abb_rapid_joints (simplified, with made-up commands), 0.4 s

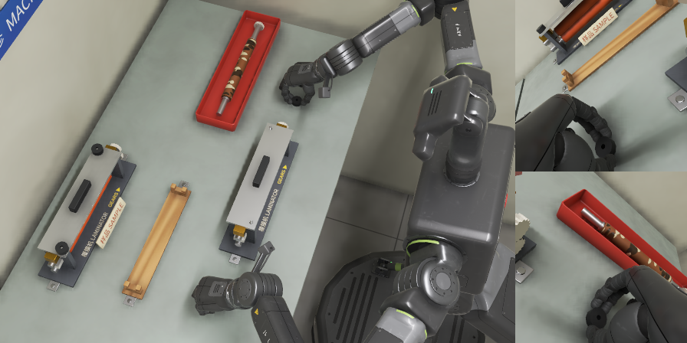R joints 122 74 -124 127 -127 56 -114, 467 -301 15, 0 0 -100, 100 0 0, 21, tips 15 28 124, 24 63 125, 6 64 125, -10 41 64, -22 39 57. L joints 123 74 -125 126 54 -56 65, 466 304 15, 0 0 -100, -100 0 0, 21, tips 15 -27 124, 24 -62 125, 6 -64 125, -10 -40 63, -21 -39 57. Torso joints 180. Base. Camera 219 784 1456, 16 -49 -85, -95 -33 1
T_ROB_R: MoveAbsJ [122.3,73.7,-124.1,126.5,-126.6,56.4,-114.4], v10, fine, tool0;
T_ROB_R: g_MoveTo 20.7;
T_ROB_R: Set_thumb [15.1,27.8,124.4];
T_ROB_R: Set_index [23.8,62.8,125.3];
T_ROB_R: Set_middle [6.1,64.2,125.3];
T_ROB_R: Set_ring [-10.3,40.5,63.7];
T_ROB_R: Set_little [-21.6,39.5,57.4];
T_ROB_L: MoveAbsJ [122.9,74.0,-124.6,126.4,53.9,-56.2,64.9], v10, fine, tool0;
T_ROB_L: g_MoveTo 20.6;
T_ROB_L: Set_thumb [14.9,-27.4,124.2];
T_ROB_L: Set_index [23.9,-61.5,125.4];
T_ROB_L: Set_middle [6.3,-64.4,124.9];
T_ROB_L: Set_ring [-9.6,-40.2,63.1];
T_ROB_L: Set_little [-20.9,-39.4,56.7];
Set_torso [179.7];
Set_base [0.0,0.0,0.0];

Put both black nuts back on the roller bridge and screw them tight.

T_ROB_R: MoveAbsJ [127.6,73.0,-119.8,126.5,-115.2,58.8,-124.5], v150, fine, tool0;
T_ROB_R: g_MoveTo 5.7;
T_ROB_R: Set_thumb [16.1,41.0,121.4];
T_ROB_R: Set_index [22.8,56.3,123.7];
T_ROB_R: Set_middle [6.4,57.3,122.4];
T_ROB_R: Set_ring [-10.3,40.5,59.5];
T_ROB_R: Set_little [-20.7,39.9,54.7];
T_ROB_L: MoveAbsJ [127.2,70.8,-119.5,129.0,59.4,-66.8,71.6], v150, fine, tool0;
T_ROB_L: g_MoveTo 5.6;
T_ROB_L: Set_thumb [15.9,-38.6,121.5];
T_ROB_L: Set_index [22.8,-55.1,123.5];
T_ROB_L: Set_middle [6.4,-58.3,122.8];
T_ROB_L: Set_ring [-9.6,-40.3,59.5];
T_ROB_L: Set_little [-20.8,-39.8,53.6];
Set_base [0.0,0.1,0.0];
